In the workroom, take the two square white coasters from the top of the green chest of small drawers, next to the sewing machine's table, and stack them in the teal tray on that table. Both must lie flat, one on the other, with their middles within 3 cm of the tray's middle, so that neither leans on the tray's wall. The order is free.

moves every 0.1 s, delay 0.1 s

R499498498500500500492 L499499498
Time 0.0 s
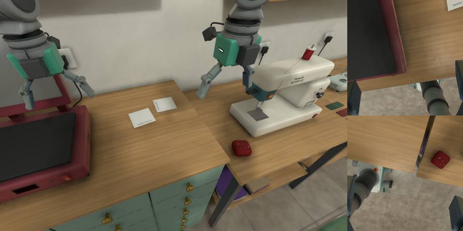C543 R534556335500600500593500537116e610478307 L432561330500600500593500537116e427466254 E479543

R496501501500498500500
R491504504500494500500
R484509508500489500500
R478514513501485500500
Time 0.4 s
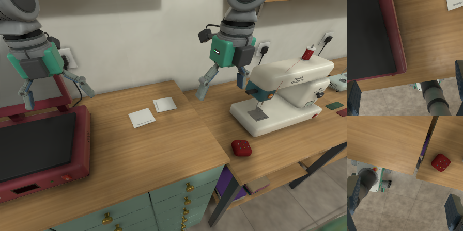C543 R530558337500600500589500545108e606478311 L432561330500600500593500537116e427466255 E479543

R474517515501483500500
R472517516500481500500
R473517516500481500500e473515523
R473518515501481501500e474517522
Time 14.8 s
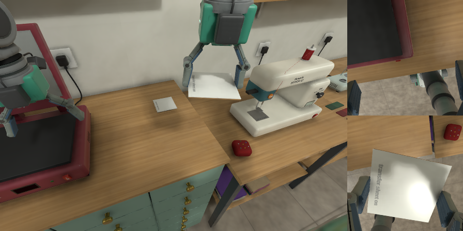C543 R521541321500600500600500494090e600465298 L430566314500600500593500537116e426460246 E479543

hold
R498499498
hold
hold
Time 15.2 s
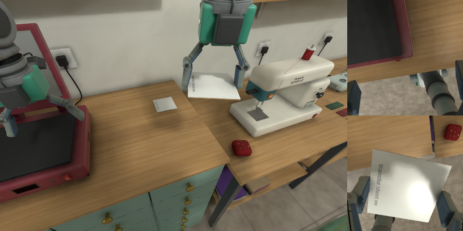C543 R521541320500600500600501494090e600465298 L430566314500600500593500537116e426460246 E479543

hold
B500499499
B498492493
B494478483
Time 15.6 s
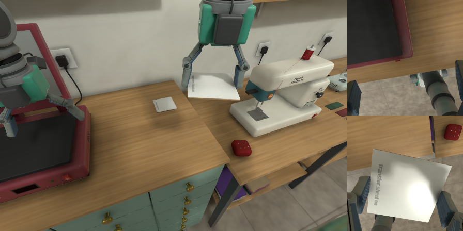C543 R521541321500600500600500494090e601465299 L430566314501600500593499537116e427460245 E479543

B490463472
B487452462
B485445456
B484444455
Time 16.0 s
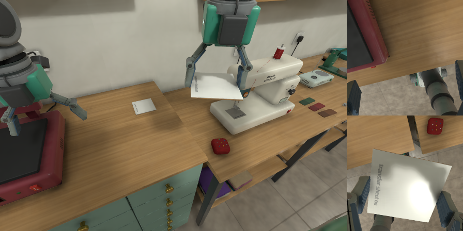C543 R523541321499600500600501494090e600466300 L432566315500600500593500537116e426460245 E479543

B485449458
R496497497500500499500 B488459464
R490496495 B492472474
B496486486
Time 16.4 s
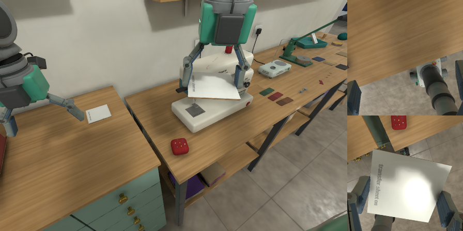C543 R519541320498600500600502494090e594465297 L428565313499600499593501537116e420460244 E479543

B499492492
B502483486
B503467474
B504452463
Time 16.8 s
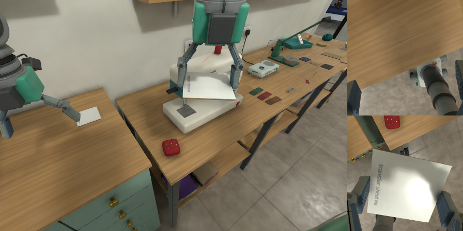C543 R521540321502600501600498494090e601464300 L431567314502600500593498537116e428460245 E479543

B504443456
B505440454
B504445456
B504456462
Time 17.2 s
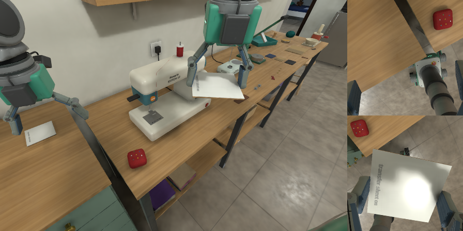C543 R522541321498600499600502494090e597466297 L431565314499600499593502537116e423460242 E479543

B502471472
B501487485
hold
hold
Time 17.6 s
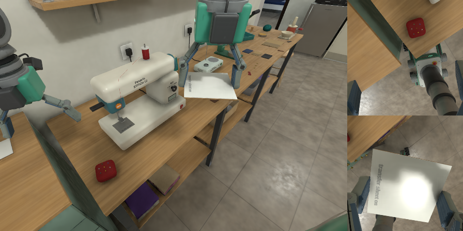C543 R517541319500600500600500494090e594464297 L427565312500600500593500537116e421460244 E479543

hold
hold
hold
hold
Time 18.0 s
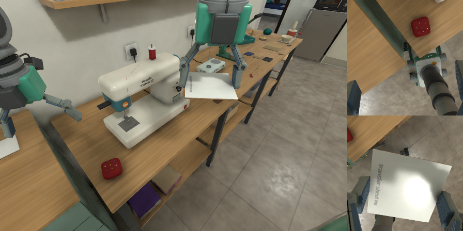C543 R521541321500600500600500494090e600465299 L430566314500600500593500537116e426460246 E479543

hold
hold
hold
R497498497 B500500500
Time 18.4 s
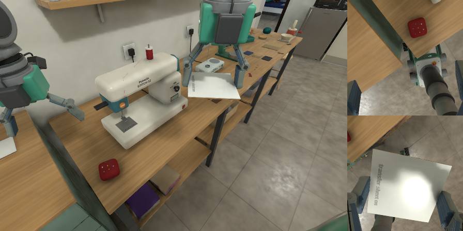C543 R520541321500600500600500494090e599465298 L430566314500600500593500537116e426460245 E479543

E510499
E534495
E562491
E579489
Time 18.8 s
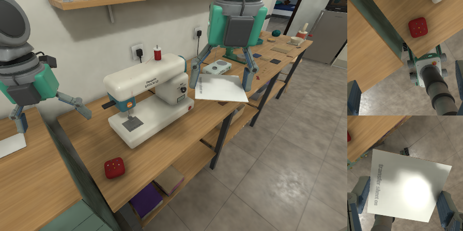C542 R535541316500600500598500478090e609465282 L444566324500600500598500522116e429461257 E488542

E574490
E549493
hold
hold
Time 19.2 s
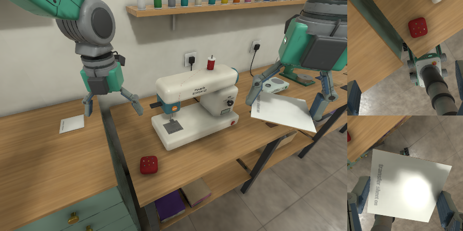C540 R552542307500600500591500458090e618466258 L465567334500600500600500501116e437461271 E500540

hold
hold
hold
hold
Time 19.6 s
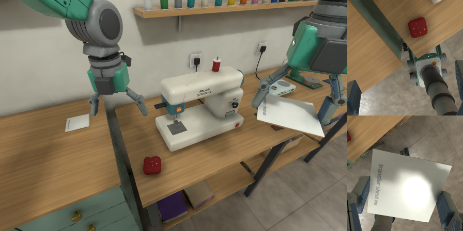C540 R553542307500600500591500458090e618466257 L465567334500600500600500500116e437461272 E500540

L492502504500499500492
L483507509500498500500
L472512516500496500500
L464515521500495500500
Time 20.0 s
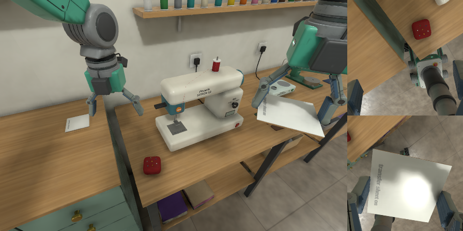C540 R552542307500600500591500458090e618466257 L457571339500600499600500505108e434464275 E500540

L460517524501494500500
L459518525501494500500
L459518525500494500500
L459517524500494500500
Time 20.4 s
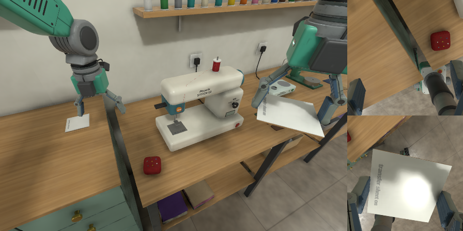C540 R552542307500600500591500458090e618466257 L442578349500600499599500512108e426471284 E500540

L459517525501494500500
L459518525501494500500
L459518525501494501500
L459518524501494501500
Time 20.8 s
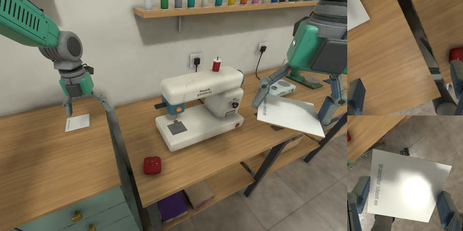C540 R553542307500600500591500458090e618466257 L423587361500600499598500522108e418480292 E500540

L460519524501494500500
L461521524501494500500
L463524523501494500500
L465527521501494500500
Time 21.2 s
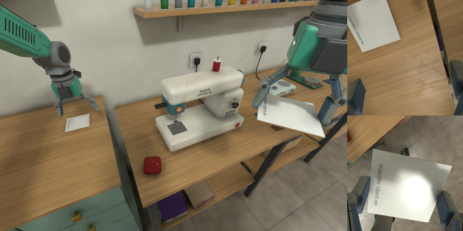C540 R553542307500600500591500458090e619466257 L408596371500600499595500530108e410493300 E500540

L468531519501494500500
L473531517501495501500
L481526512501496501500
L488518508501497500500
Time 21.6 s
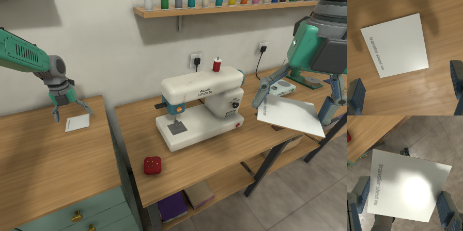C540 R553542306500600500591500458090e619466256 L396609378500600499593500537108e406509306 E500540

L495508503
hold
hold
hold
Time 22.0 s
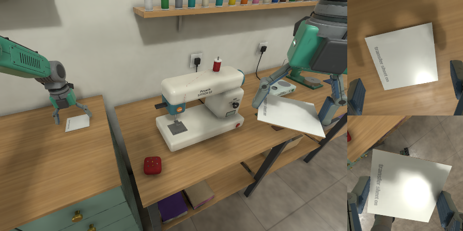C540 R553542306500600500591500458090e619466257 L395612379500600500592500538108e405512307 E500540

hold
L501497499
L502496498
hold
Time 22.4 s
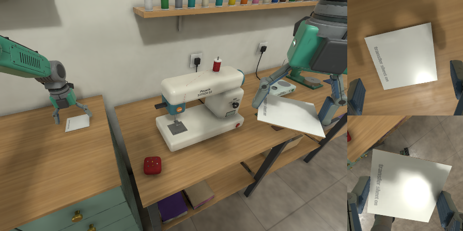C540 R553542306500600500591500458090e619466257 L395611379500600500592500538108e405512307 E500540

hold
hold
L499504503
L498510506
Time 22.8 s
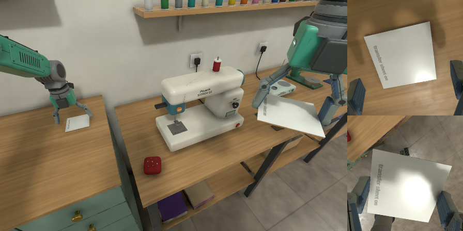C540 R553542307500600500591500458090e619466257 L395613380500600500592500538108e405513307 E500540

L498515505
L498515504
L499511501500499500500
L500506499
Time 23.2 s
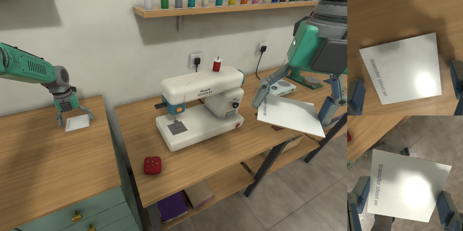C540 R553542306500600500591500458090e619466256 L394619382500600500592500539108e406520309 E500540

hold
L500500498
L500499498500500501460
L500499498500500501460
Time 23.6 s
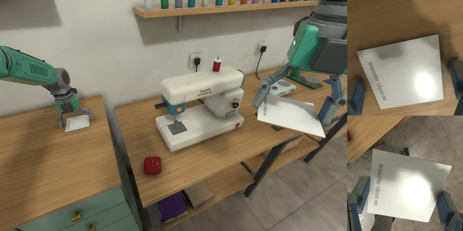C540 R553542306500600500591500458090e619466257 L394619382500600500592500539108e406521309 E500540

L500499499500500500460
hold
hold
L500502498500500500463
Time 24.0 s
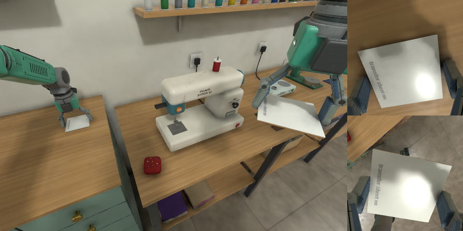C540 R553542307500600500591500458090e618466257 L394618382500600500592500539090e405521310 E500540

hold
hold
hold
hold
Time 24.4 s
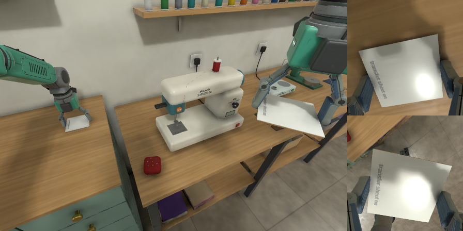C540 R553542307500600500591500458090e618466257 L394618382500600500592500539090e405521310 E500540

hold
hold
L501490498
L501476498
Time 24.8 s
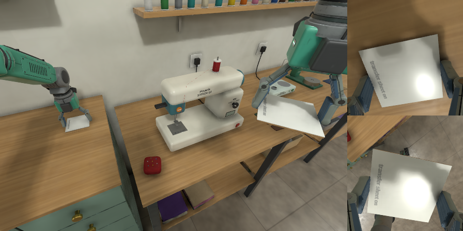C540 R553542307500600500591500458090e619466257 L394618382500600500592500539089e406520309 E500540

L502459497
L506450491
L512448484e501459485
L517453476499499500500
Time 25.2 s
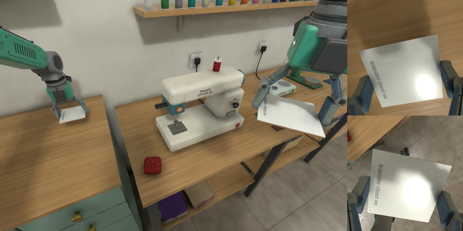C540 R553542306500600500591500458090e619466257 L397597377500600501592500539089e406503304 E500540

L523460468
L528466463
L529470461
L529470461499499500500
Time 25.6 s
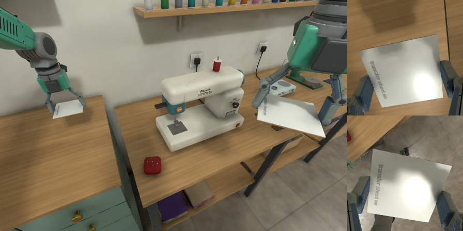C540 R553542307500600500591500458090e619466257 L408583362500600500592500540089e410483293 E500540

L529471461
L530471460
L530471460
L529470461
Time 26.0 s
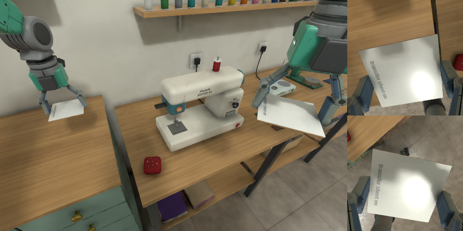C540 R553542307500600500591500458090e619466257 L419573348500600500592500540089e417467279 E500540

L529470461499499500500
L529471461
L529471460e511479464
L529471460
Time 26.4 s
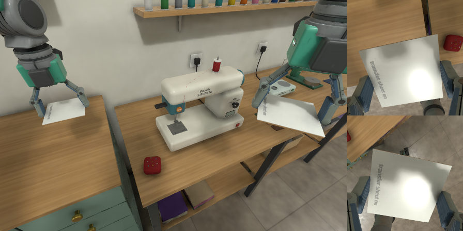C540 R553542307500600500591500458090e618466257 L433559329499600500591501541089e423456263 E500540

L529471461499499499500
L528472462e505487463
L525475466e466496476
L521479471e438505491
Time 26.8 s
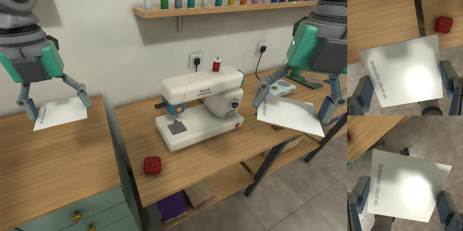C540 R552542307499600500591501458090e617466258 L444548315499600500591501542089e420451247 E500540

R497498500 L516481476e441510499
L514483479e458510501
L513485482e473508501
L508491488e487505502
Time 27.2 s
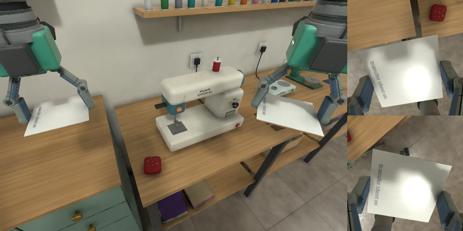C540 R553542307500600500591500458090e619466257 L450543307500600500591500542089e403454245 E500540

Le495502503
hold
hold
hold
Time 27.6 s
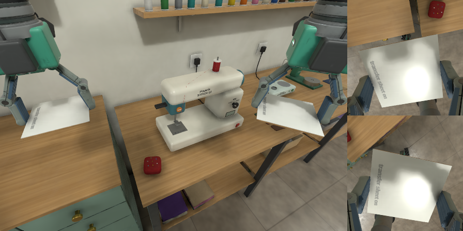C540 R553542307500600500591500458090e618466257 L451542306500600499591500542089e401455245 E500540

hold
L499498499
L498499499
hold
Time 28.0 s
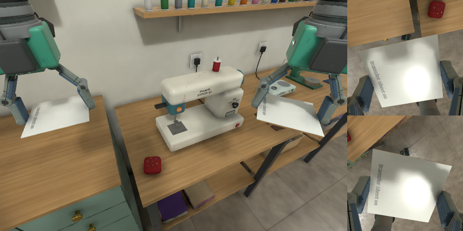C540 R553542307500600500591500458090e618466257 L450542306500600499591500542089e401455245 E500540

hold
hold
B501497499
B504488498
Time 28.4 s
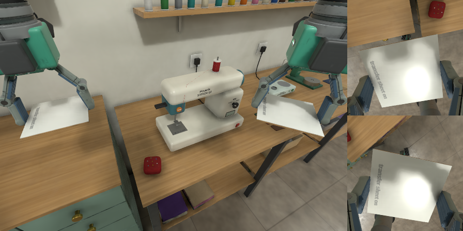C540 R553542307500600500591500458090e619466258 L450542306500600499591500542089e401455246 E500540

B507476496
B510464494
B513455493
B516447492
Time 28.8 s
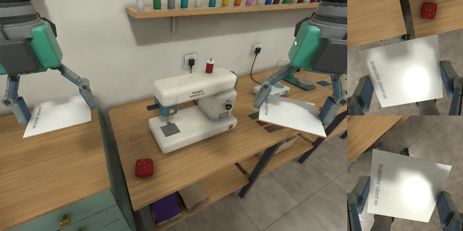C540 R555542307500600500591500458090e624467257 L452542306501600499591500542089e406454246 E500540

B517441490
B518438489
B518438489
B518440490
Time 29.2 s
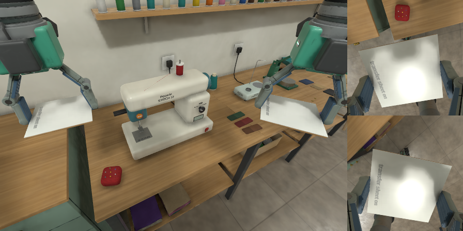C540 R554542307499600500591501458090e620467257 L451542306500600499591501542089e402454246 E500540

B517444490
L496499498 B516449491
B513457492
B510467494
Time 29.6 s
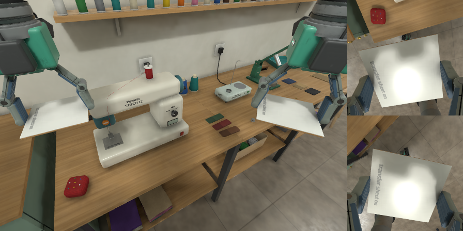C540 R552542307499600500591501458090e614466257 L450542306499600499591501542089e397455244 E500540

B506477496
B503489498
B502496499
B504494499
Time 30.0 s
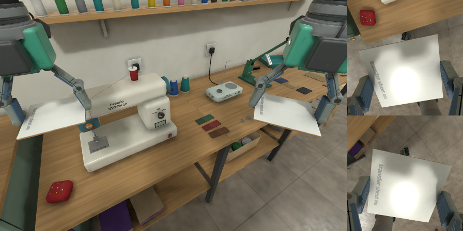C540 R551542307500600500591500458090e615465258 L448542306500600499591500542089e397455245 E500540

B508487498
B513480497
B517474495
B520468494
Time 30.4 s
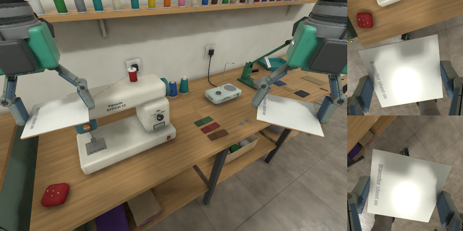C540 R553542307501600500591499458090e621466258 L451543306501600499591500542089e404455246 E500540

B524464493
B527459492
B530456491
B532453490
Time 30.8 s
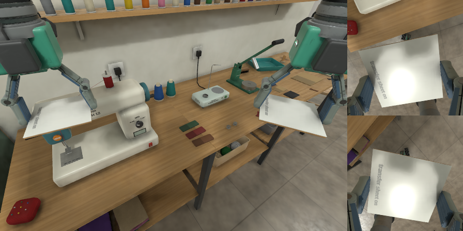C540 R553542307500600500591500458090e617467256 L451542306500600499591500542089e400454244 E500540

B535449489
B536445489
B538442489
B539440488
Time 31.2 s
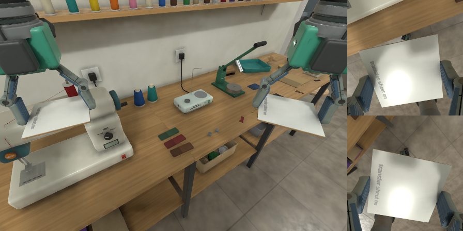C540 R553542307500600500591500458090e617466256 L451542306500600499591500542089e399455243 E500540

B540438487
B540438487
B540439488
B540439488
